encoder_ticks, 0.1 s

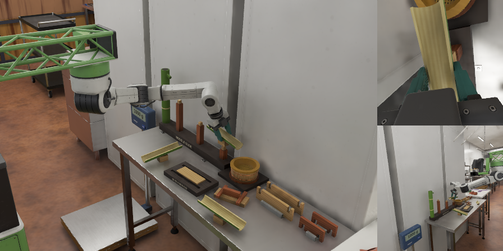R joints -39 70 81 83 -57 -77 51, 940 -61 168, 38 -7 -92, -92 4 -38, 47. Torso joints 506. Camera -197 -1295 1048, 54 72 -45, 80 -60 1
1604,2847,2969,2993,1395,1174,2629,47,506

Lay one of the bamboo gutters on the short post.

1606,2844,2969,2989,1396,1177,2630,36,506
